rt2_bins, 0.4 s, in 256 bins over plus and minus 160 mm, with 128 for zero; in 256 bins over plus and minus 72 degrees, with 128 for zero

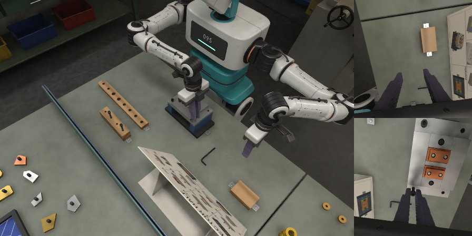R 342 147 126, 1 18 -98, -100 0 -1, 12. L 330 418 191, 0 0 -100, 100 0 0, 53. Base. Camera 820 542 983, -39 -42 -82, -74 67 1

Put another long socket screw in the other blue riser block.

0 128 128 120 128 128 128 254 128 128 128 128 128 128 150 128 128 128
